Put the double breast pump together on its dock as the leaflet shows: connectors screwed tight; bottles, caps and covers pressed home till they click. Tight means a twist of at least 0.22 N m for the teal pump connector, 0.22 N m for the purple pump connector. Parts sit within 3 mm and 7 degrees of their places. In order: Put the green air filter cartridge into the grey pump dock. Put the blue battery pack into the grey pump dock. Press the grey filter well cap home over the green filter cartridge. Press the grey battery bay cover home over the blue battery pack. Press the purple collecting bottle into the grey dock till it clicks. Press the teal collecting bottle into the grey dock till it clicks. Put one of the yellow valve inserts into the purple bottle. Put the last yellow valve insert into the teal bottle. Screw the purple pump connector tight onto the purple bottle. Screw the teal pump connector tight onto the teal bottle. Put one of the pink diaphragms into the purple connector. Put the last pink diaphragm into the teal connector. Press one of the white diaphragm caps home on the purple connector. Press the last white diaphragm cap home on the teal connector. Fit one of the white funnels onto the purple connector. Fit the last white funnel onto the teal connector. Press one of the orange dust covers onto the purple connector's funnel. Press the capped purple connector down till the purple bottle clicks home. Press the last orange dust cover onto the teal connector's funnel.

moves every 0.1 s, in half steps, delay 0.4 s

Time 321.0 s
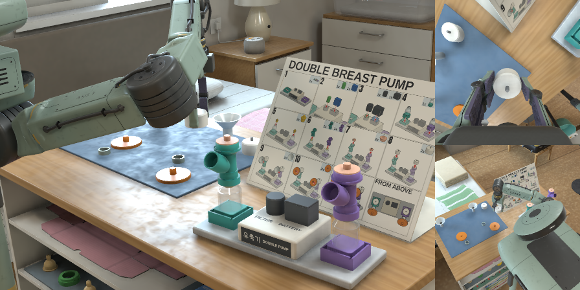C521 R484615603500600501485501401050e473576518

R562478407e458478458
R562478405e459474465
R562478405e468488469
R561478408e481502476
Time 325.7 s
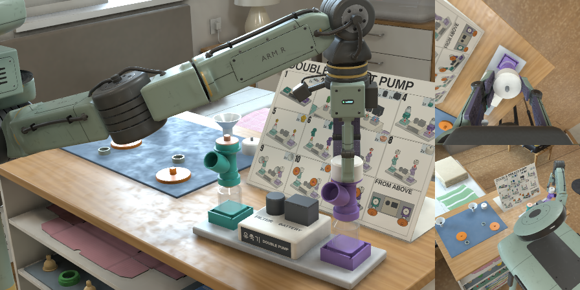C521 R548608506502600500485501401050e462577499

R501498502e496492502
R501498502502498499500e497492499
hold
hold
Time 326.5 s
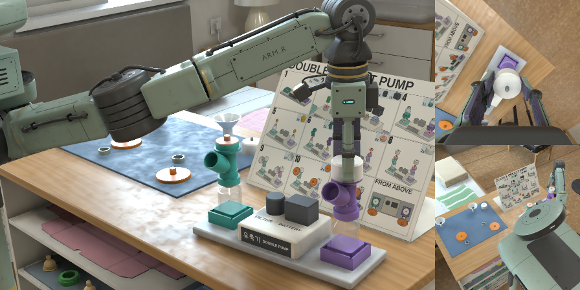C521 R548608506501600501486501401050e462576499

R501508497
R500510500
R500512500
R500518500
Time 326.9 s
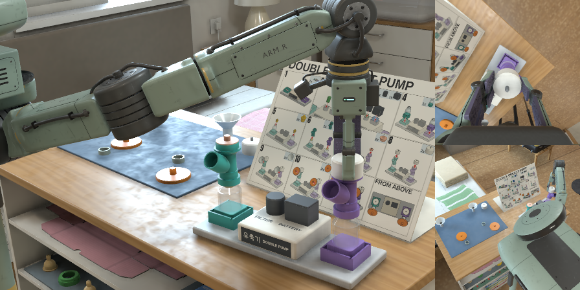C521 R548607505501600501486501401050e463575500

R502522499
R502526499
R502530499
hold
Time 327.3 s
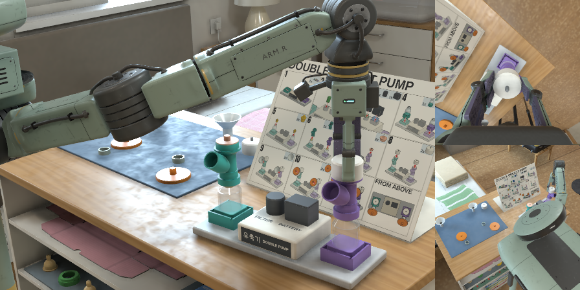C521 R548607506501600501486501401050e463576500

hold
R502520499
R501510502501500502500
R501504502
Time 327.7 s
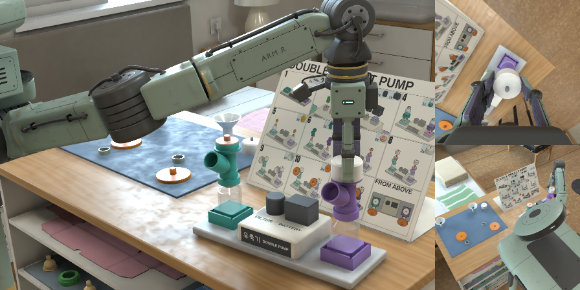C521 R548608505501600501486501401050e462576499

R501498502
R499496503
R499496503502500499500
hold
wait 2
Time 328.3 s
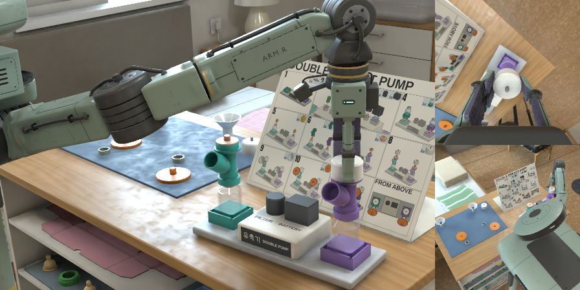C521 R548608506501600501486501401050e463576500

R502498499501500502500
R503498496
R501502497
R499506498
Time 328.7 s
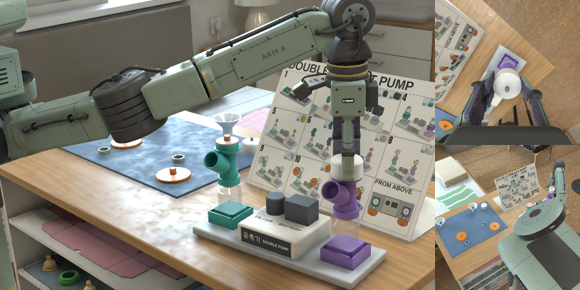C521 R548607506501600500486501401050e462576499

R500510500
R500514500
R502518499
R501522497
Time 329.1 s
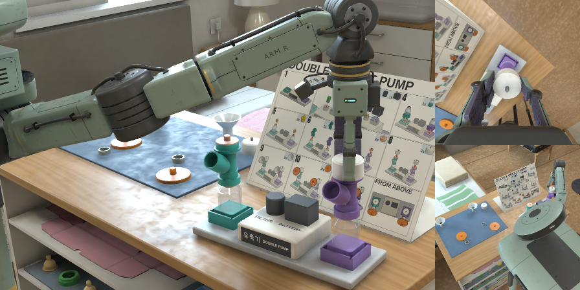C521 R548607505500600501486501401050e463576500

R502528499
R502530499
R504528498
hold
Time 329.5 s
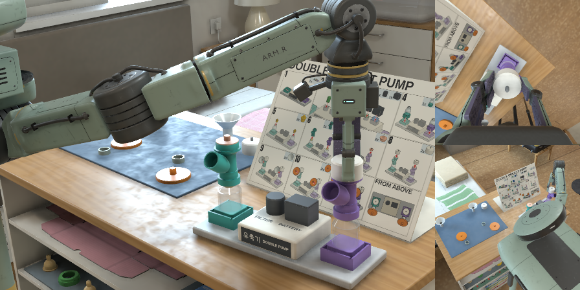C521 R548607506501600501486501401050e463577500

hold
R502520499
R501512502
R501504502
R501498502
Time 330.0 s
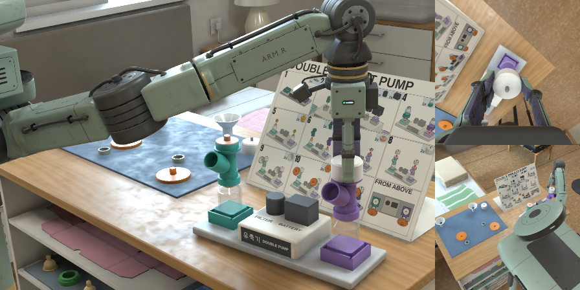C521 R548608506501600501486501401050e463577499

hold
R498498501502500499500
Re495492496
hold
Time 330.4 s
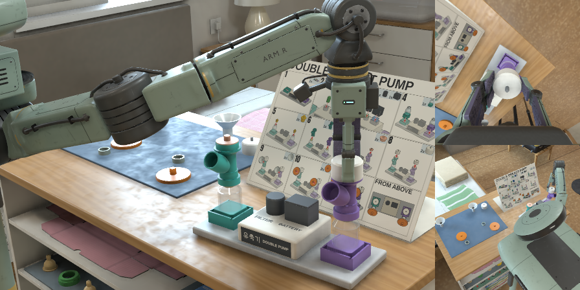C521 R548608506501600501486501401050e463577499

hold
hold
R502498499
R501496497501500502500
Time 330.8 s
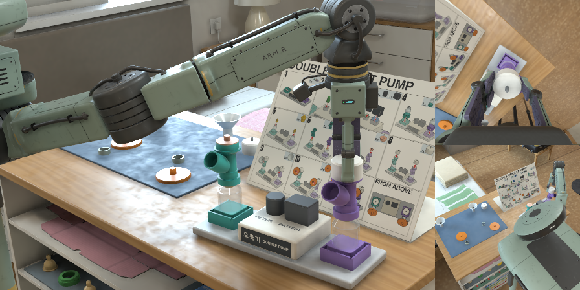C521 R548607506501600500486501401050e462576499

R501500497
R501506497
R500510500
R500514500
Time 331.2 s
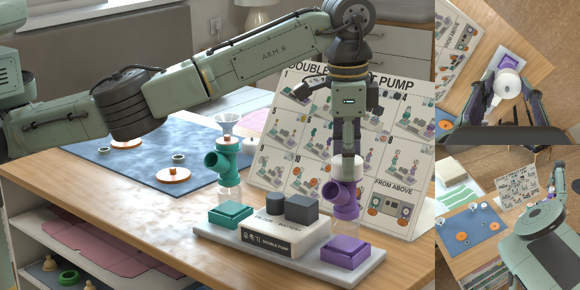C521 R548607506501600501486501401050e462576500

R502518499
R502524499
R502528499
R502530499
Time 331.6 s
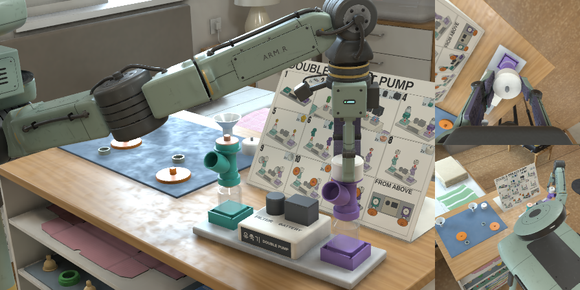C521 R548608506501600501486501401050e463576500

R504530498
hold
hold
R502520499
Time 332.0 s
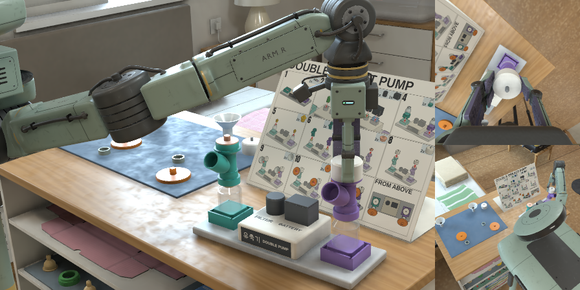C521 R548608505501600501486501401050e462576499

R501512502501500502500
R501504502
R501500502
R501498502
hold
R498498501502500499500
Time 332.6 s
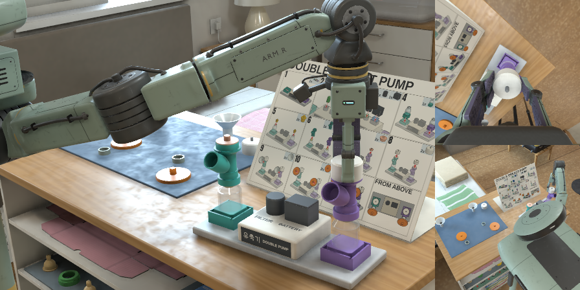C521 R548608506501600501486501401050e462576499

hold
hold
hold
hold
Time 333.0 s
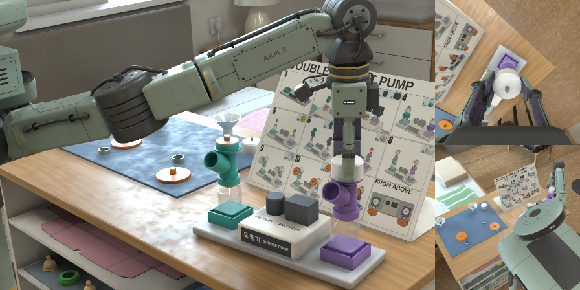C521 R548608506501600501486501401050e463576500

R502498499
R503496496501502502500
R502500499
R500506500
R500510500
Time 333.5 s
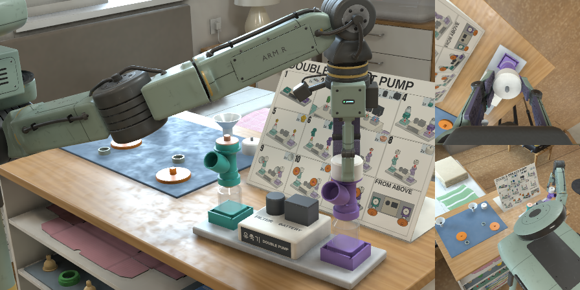C521 R548608506501600501486501401050e462576499

R500514500500500500500
R502518499
R501524497
R501528497
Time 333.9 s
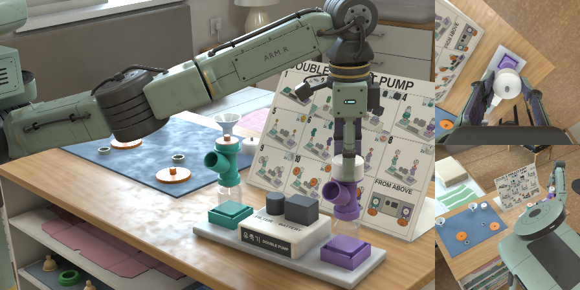C521 R548608505500600501486501401050e463576500

R504532498
hold
hold
R502520499
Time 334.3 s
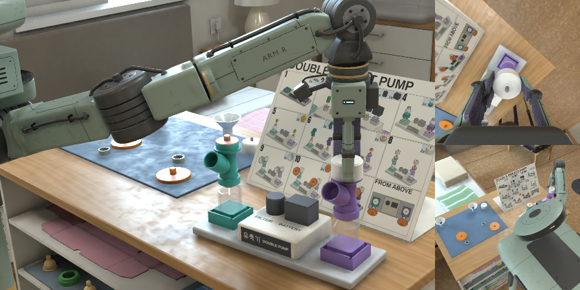C521 R548608506501600501486501401050e463577500

R501512502
R501504502
R501498502502500499500
hold
hold
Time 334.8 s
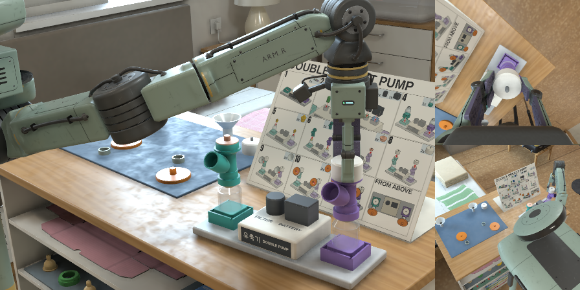C521 R548608506501600501486501401050e463577499

hold
R502494499500500500500
R501494497501500502500
R501502497
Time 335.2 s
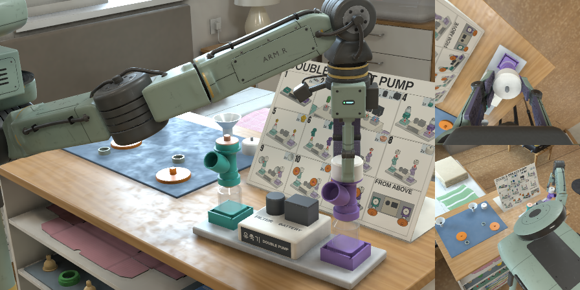C521 R548608506501600501486501401050e462577499

R501508497e496498497
R500510500
R500514500
R500520500
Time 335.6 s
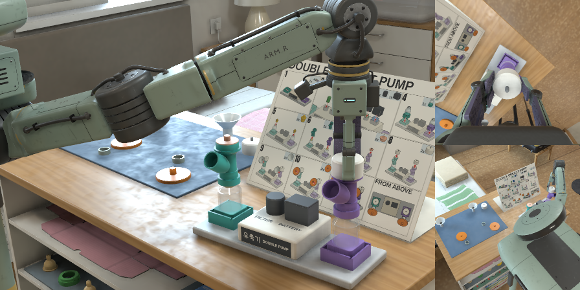C521 R548607505500600501486501401050e463576500

R501524497
R502530499
R502532499
hold
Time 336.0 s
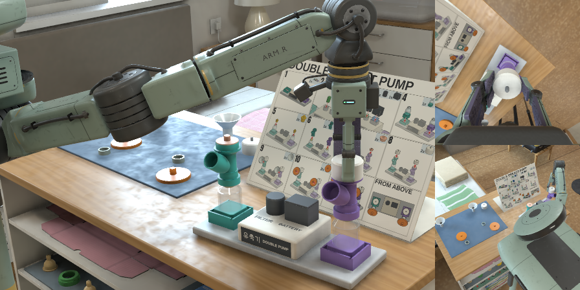C521 R548608506501600501486501401050e463576500

R504532498
hold
hold
R502522499
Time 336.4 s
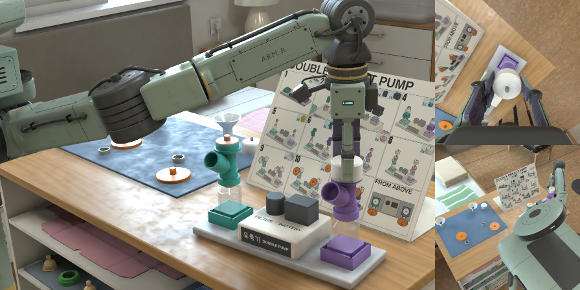C521 R548608505501600501486501401050e462577499

R501512502501500502500
R501504502
R501498502
hold
hold
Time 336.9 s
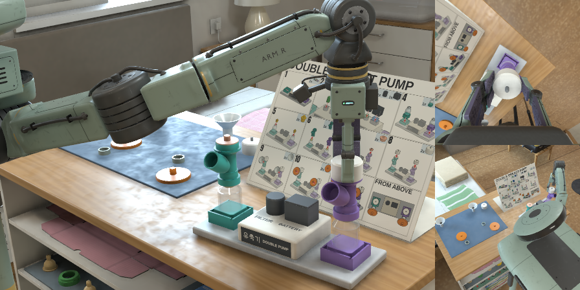C521 R548608505501600501486501401050e462577499

R498498501502500499500
hold
hold
hold
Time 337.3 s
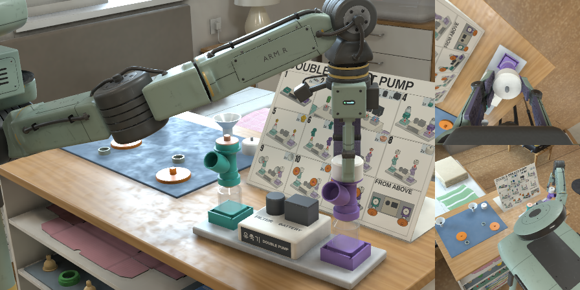C521 R548608506501600501486501401050e463577499

R502496499501500502500
hold
R501500497
R499506498
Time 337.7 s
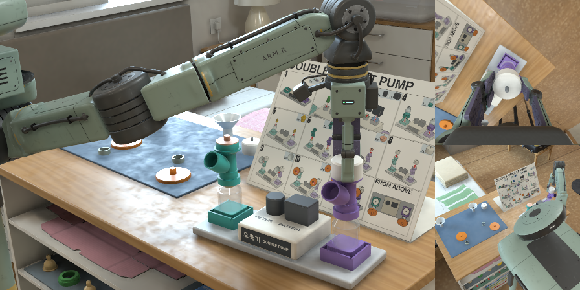C521 R548608506501600501486501401050e462577499

R500512500
R500514500
R502520499
R502526499
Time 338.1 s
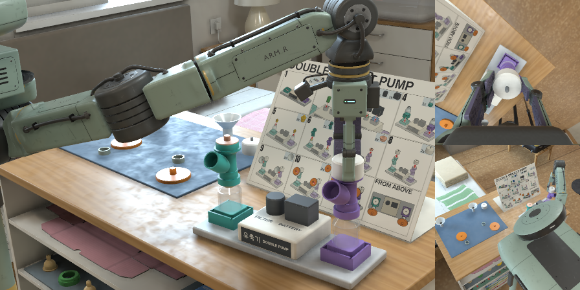C521 R548608505501600501486501401050e463576500

R502530499
R504532498
R504532498499500503500
hold
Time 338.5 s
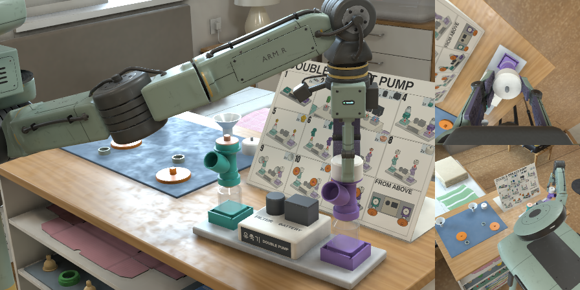C521 R548608505501600501486501401050e463577499

hold
R502522499501500502500
R501512502
R501504502e496496500
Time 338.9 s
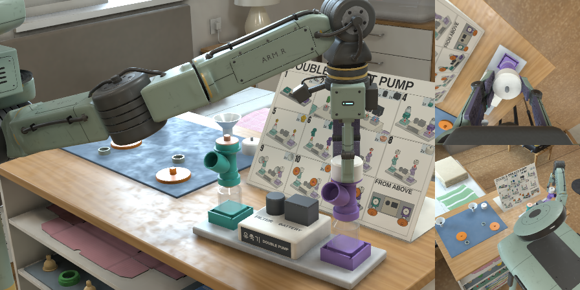C521 R548608506501600501486501401050e463577499

R501498502e497492504
hold
hold
R498498501502500499500
hold
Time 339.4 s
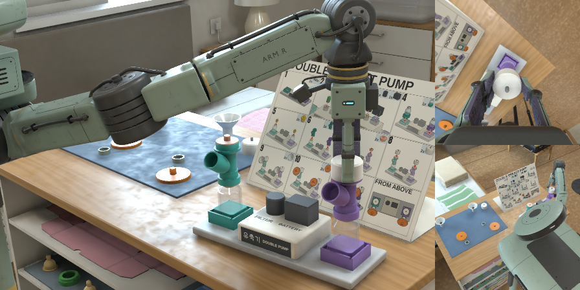C521 R548608506501600501486501401050e462577499

hold
R501500502
hold
R500498500501500502500
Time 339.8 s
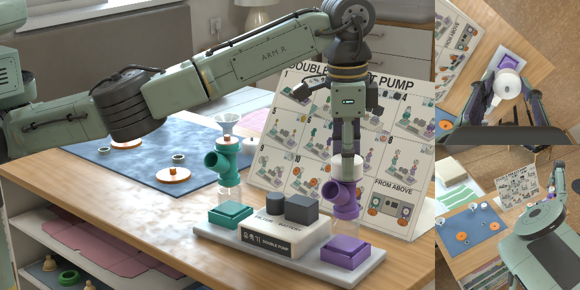C521 R548608506502600501486501401050e462576499

R501496497
R501498497
R501504497
R502510499498502501500
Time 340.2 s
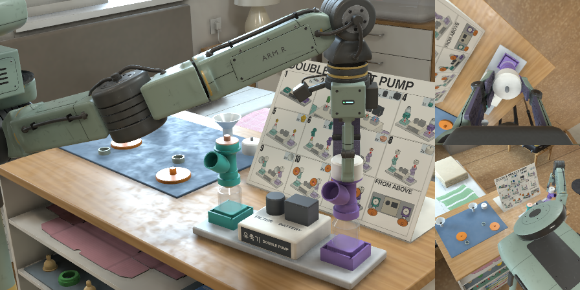C521 R548608506501600501486501401050e462576499

R500514500
R500518500
R501524497
R503530496
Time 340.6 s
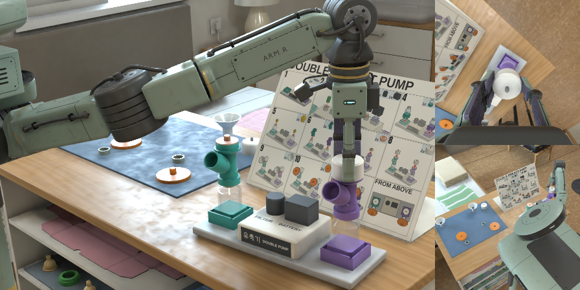C521 R548608505501600501486501401050e463576500

R503534496
R504534498
hold
hold
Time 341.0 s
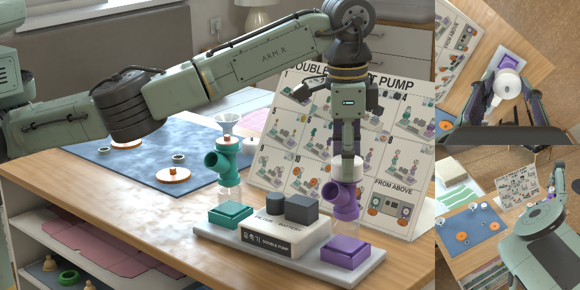C521 R548608505501600501485501401050e462576499

R502524499501500502500
R501514502
R501506502
R501498502
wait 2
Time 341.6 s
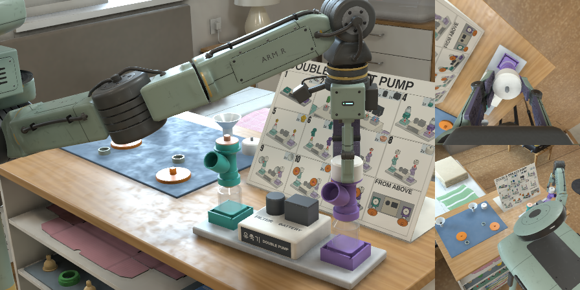C521 R548608505501600501485501401050e462577499

R498498501
hold
hold
hold
